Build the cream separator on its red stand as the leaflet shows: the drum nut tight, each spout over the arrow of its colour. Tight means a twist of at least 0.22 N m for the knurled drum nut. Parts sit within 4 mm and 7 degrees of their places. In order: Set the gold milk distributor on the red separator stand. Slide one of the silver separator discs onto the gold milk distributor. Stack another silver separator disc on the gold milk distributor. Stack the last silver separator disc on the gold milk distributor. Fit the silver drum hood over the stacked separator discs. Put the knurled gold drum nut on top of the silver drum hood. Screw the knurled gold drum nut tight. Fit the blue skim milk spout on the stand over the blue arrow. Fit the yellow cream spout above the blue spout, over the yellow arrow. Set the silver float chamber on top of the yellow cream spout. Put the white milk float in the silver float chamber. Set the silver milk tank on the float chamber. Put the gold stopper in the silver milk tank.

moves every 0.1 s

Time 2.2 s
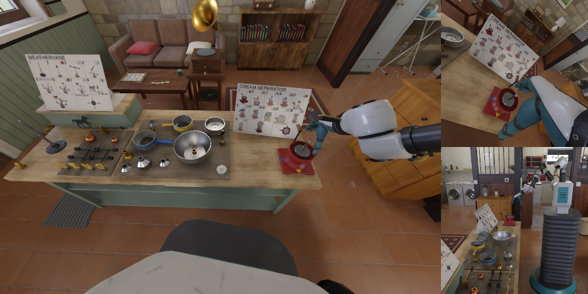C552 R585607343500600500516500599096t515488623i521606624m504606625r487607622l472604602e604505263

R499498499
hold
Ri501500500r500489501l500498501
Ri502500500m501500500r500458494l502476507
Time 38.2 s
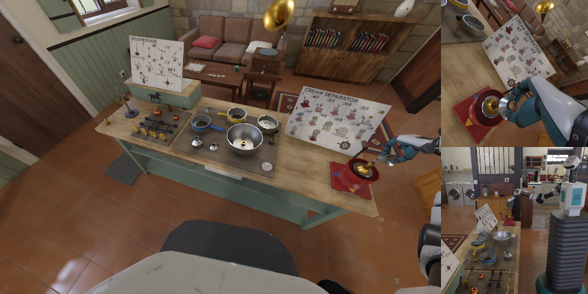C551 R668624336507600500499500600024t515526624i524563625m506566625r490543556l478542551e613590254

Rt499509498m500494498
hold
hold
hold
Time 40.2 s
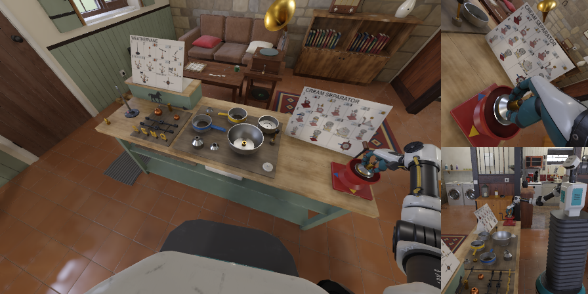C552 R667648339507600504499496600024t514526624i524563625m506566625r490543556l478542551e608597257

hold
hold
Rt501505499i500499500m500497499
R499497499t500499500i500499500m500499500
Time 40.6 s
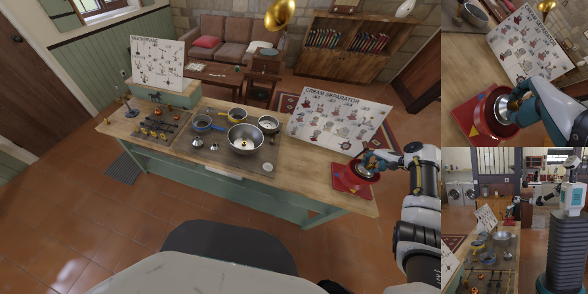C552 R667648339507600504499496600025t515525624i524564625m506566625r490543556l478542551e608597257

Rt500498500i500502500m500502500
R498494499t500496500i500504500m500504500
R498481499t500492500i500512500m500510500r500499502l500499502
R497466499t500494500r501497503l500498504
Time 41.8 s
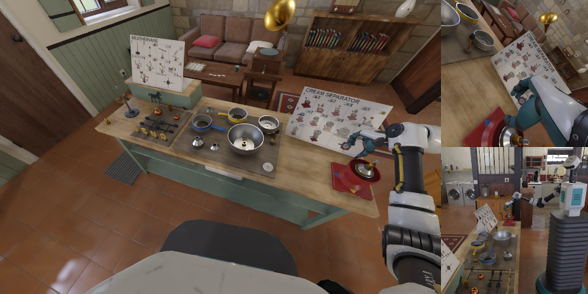C552 R644629348507600504496497600045t514517624i523576625m506577626r490540564l478539559e606601255

R498498499r500500502
hold
hold
B500503504
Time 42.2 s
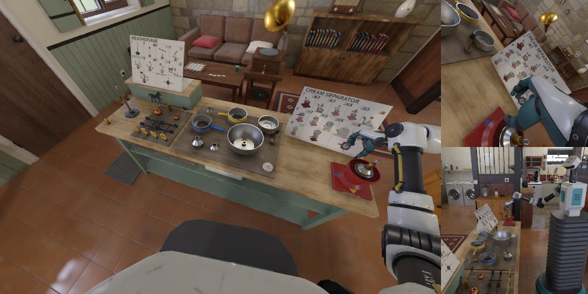C552 R644629349507600504495496600045t514517624i523576625m506577626r490540566l478539559e605602256

B499510516
B497521533
B495531549
B493539560
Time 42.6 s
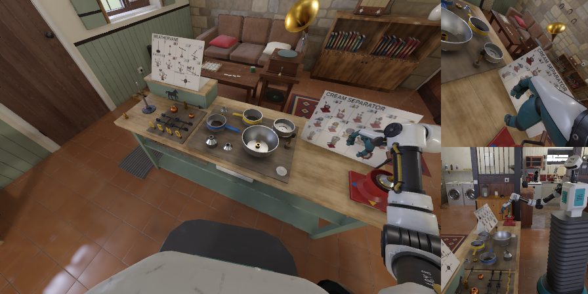C552 R642629349507600504495496600045t514517624i523576625m506577626r490540566l478539559e606602253

B492543567
B492543567
B493541564
B494534554
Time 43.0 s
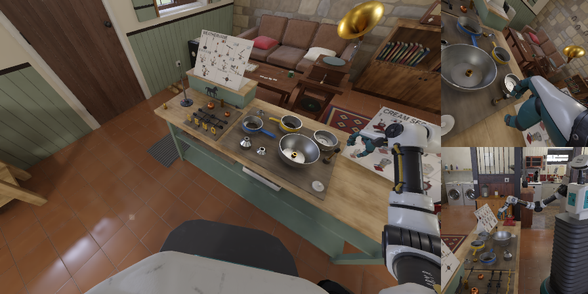C552 R644629348507600504495497600045t514517624i523576625m506577626r490540566l478539559e609602253

B496525540
B498514523
hold
hold
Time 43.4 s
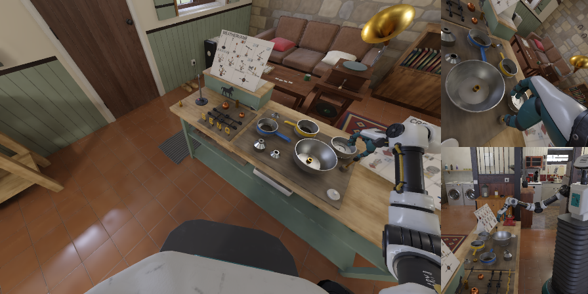C552 R645629348507600504495497600045t514517624i523576625m506577626r490540566l478539559e606601256

hold
hold
R495496500
hold
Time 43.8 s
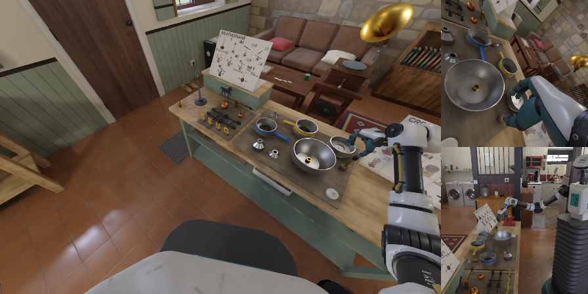C552 R644629349507600504495496600045t514517624i523576625m506577626r490540566l478539559e605602256

hold
hold
hold
hold
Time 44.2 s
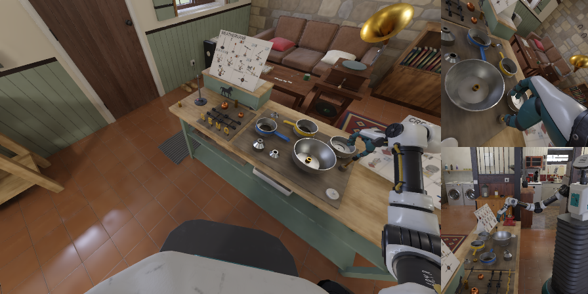C552 R644629349507600504495496600045t514517624i523576625m506577626r490540566l478539559e605601256

R484503506500499500500
R469508512500498501500
R456513518499497501500
R453514520499497501500
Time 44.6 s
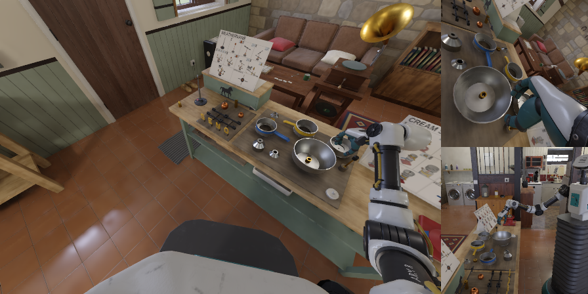C552 R632633354506600503492497600045t514517624i523576625m506577626r490540566l478539559e599606259

R450516522499497501500
R452515521499498501500
R452515521499497502500
R451516521499497502500
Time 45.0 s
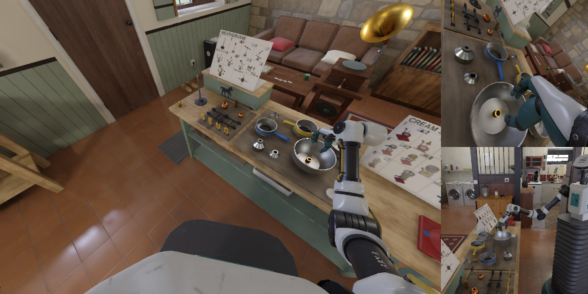C552 R612640363503600502489498599045t514517624i523576625m506577626r490540566l478539559e585613267

R451516521499497501500
R450515521499497501500
R451516521499497501500
R453518520499497501500
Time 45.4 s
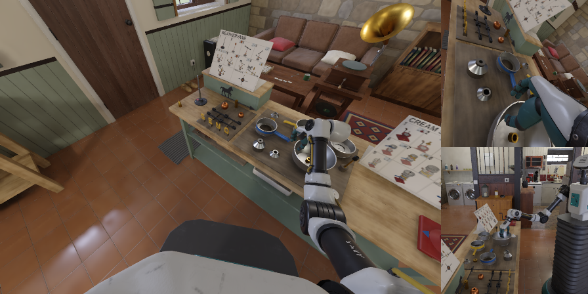C552 R592648372501600500485500599045t514517624i523576625m506577626r490540566l478539559e570615275

R456524519500497501500
R462530516500498501500
R473535510
R485533505
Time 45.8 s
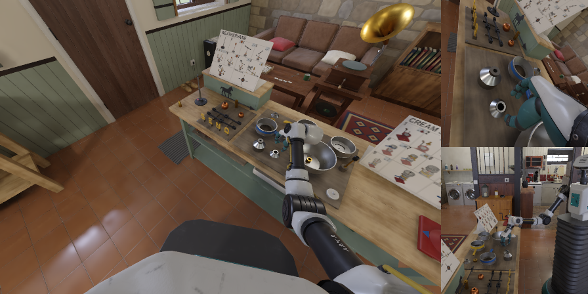C552 R579661377500600500482501598045t514517624i523576625m506577626r490540566l478539559e559615280

R494522501
hold
hold
hold
hold
